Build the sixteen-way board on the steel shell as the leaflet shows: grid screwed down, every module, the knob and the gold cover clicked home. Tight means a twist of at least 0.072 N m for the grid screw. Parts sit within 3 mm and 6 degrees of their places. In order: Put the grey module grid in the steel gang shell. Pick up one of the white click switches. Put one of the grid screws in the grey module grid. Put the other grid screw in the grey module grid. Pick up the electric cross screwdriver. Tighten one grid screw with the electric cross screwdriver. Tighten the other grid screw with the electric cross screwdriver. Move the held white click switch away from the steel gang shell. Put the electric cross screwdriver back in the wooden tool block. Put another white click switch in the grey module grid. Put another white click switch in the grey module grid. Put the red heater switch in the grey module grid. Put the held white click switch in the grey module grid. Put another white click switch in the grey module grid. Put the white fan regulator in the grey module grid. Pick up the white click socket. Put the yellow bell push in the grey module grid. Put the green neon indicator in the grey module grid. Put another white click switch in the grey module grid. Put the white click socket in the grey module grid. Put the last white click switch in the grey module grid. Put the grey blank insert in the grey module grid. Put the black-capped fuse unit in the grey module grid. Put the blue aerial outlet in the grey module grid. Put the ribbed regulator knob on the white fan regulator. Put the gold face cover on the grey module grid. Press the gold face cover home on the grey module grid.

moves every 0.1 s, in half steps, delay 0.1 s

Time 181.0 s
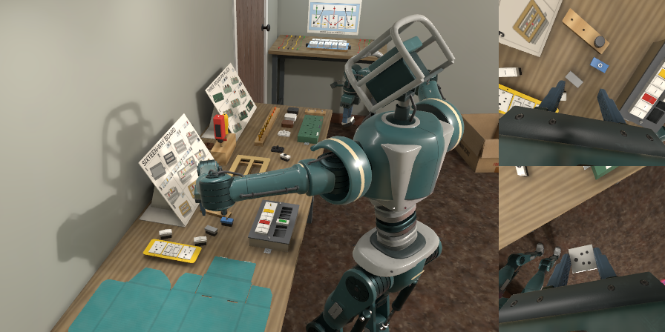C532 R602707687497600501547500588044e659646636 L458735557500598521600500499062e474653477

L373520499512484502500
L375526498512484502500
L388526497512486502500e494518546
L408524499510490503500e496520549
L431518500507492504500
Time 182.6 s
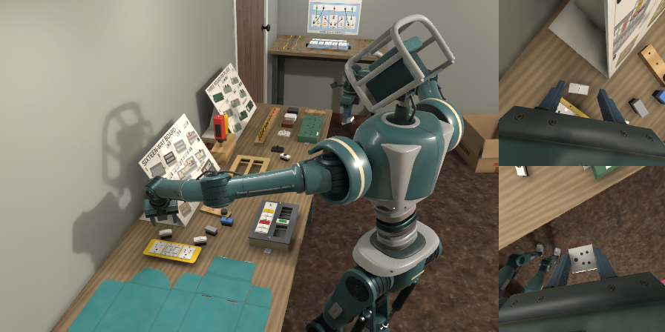C532 R602707687497600501547500588044e659646636 L417743554493594534598500519062e473662490

hold
hold
L501500498
hold
L500500500
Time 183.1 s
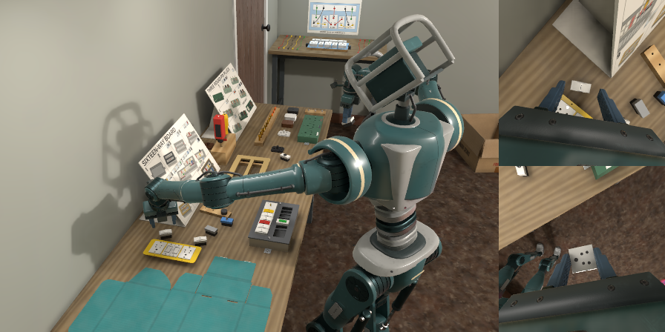C532 R602707687497600501547500588044e659646636 L416743553492594534598500522062e473661489

hold
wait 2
L500516500498498499497
L499534502
L499542502
L499538502
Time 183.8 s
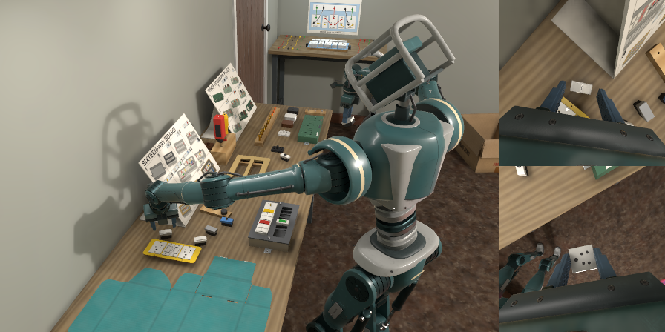C532 R602707687497600501547500588044e659646636 L416749553492594533597500523059e473665492

L500528500
L500518500
hold
hold
hold
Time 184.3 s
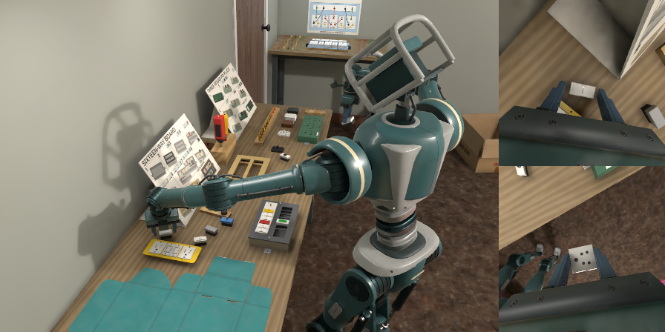C532 R602707687497600501547500588044e659646636 L416753553492594533597500523059e474667494

L500500500500500500471
hold
hold
hold
hold
hold
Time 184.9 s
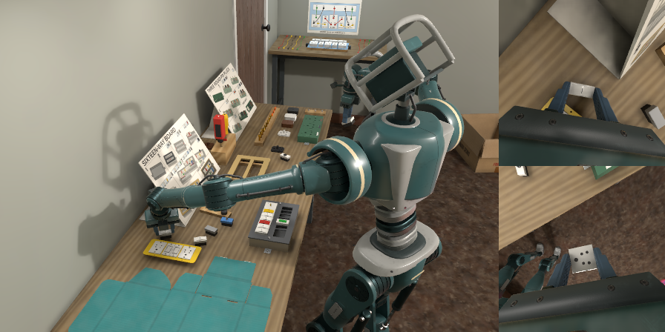C532 R602707687497600501547500588044e659646636 L416753553492594533597500523043e474667494

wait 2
L501482498
L502462499
L506446500500504500500
L514444502500512500500
L529452502500528500500
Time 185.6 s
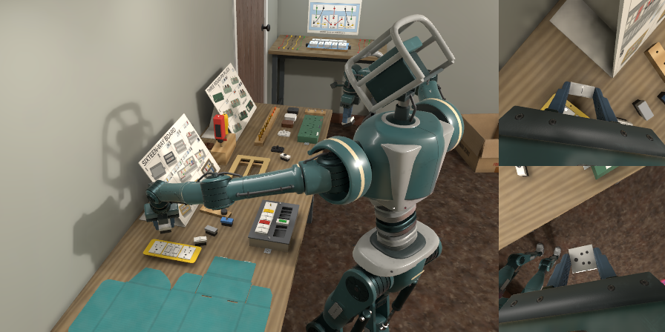C532 R602707687497600501547500588044e659646636 L417745553493594533598500521043e473663490

L546462501501542498500
L560472502501556498500
L570478504502564501500
L572480503502566501500
L571480501500568500500
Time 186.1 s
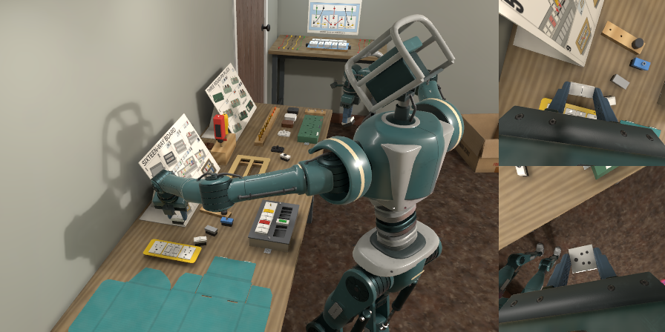C532 R602707687497600501547500588044e659646636 L432736554508594533597501475043e473659482

L571478501500568500500
L571480501500566500500e498488499
L571484499501566498500
L573488499501568498500
L571494499500568500500
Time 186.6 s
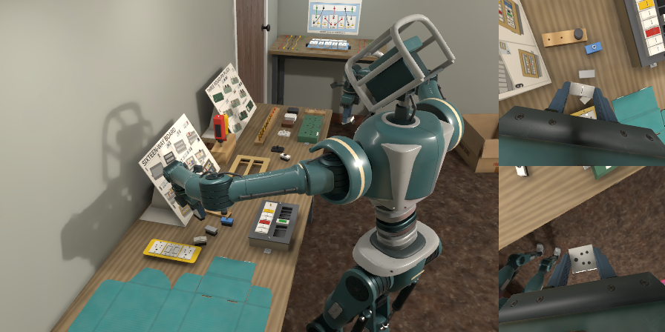C532 R602707687497600501547500588044e659645636 L451731553526594522563500423043e474656480

L570498498500568500500
L570500498500568500500
L570500496500566500500
L570500496500566500500e496494520
L570500498500566500500
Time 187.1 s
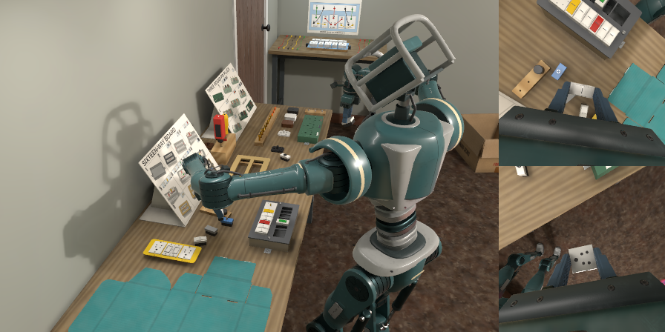C532 R602707687497600501547500588044e659646636 L471731553534594500499500400043e473656484

L568500498500566500500
L568500498500568500500
L566500497500566500500
L566502497498566499500
L563504498498566499500
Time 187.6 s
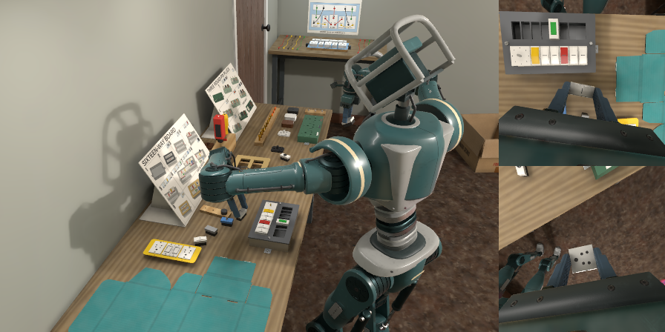C532 R602707687497600501547500588044e659646636 L489731552527594480441500419043e472656491

L563508498501566498500e499496544
L563510498501566498500e501496546
L561512500500568500500e503504551
L561514500500566500500
L560514502500566500500
